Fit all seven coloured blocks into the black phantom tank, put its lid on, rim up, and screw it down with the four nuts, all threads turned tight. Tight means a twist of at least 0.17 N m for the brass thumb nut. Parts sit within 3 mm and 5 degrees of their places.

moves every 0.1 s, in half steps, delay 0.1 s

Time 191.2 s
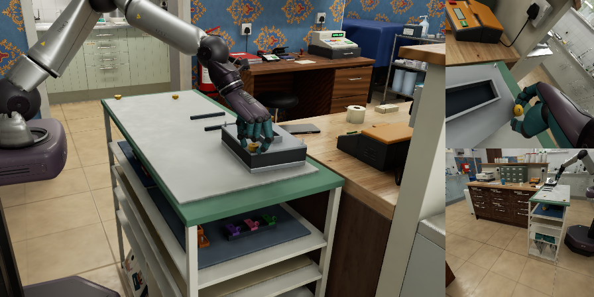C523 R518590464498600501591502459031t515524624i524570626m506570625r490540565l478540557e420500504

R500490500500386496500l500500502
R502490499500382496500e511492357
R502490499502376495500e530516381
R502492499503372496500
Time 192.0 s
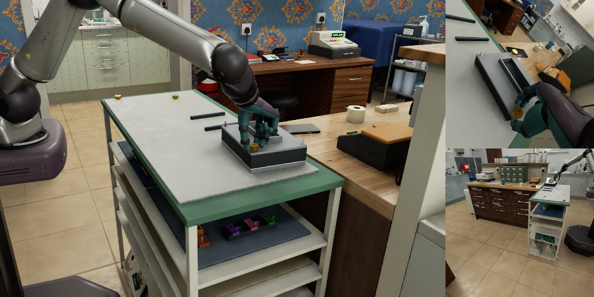C523 R519589464500600499551501586031t515524624i524570626m506570625r490540566l478540559e432507464

R498500496503378501500
R498500496501392502500
R495500496501422502500
hold
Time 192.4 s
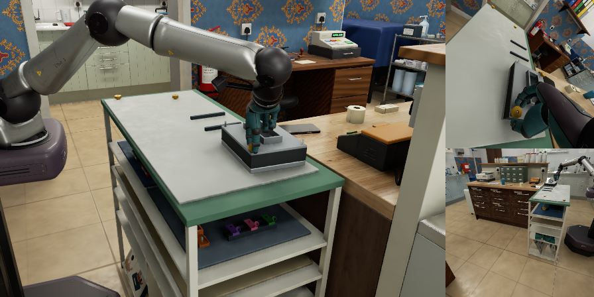C523 R519589464500600500483500599031t515524624i524570626m506570625r490540566l478540559e445526460

hold
R496498500500496500500
hold
Rt500501500i500497500m500497500
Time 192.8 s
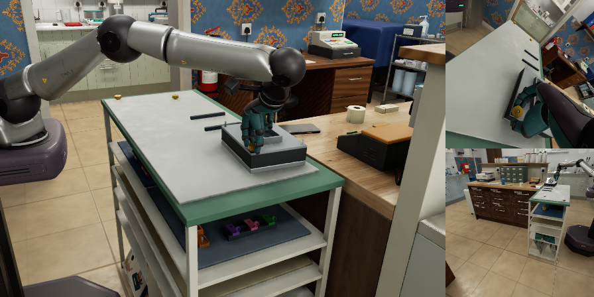C523 R519589463500600500472500596031t515524624i524570626m506570625r490540566l478540559e446528460

Rt500504500i500495500m500495500
R498498501500502500500i500494500m500495500
Rt500504500i500495500m500495500
R498498501500504500500t500503500
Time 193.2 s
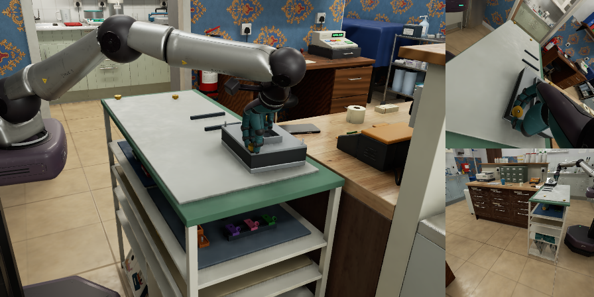C523 R519589463500600500473500596021t515528624i524564626m506564626r490540566l478540559e446528460

R497498499500512500500m500499500
R497498499500522500500t502518495i499490497m499491496r500500498l501500499
R497498499500544500500t504533486i497482493m499484492r500500497l501500497e472452506
R498498501500568500500t505534484i497481492m499482491
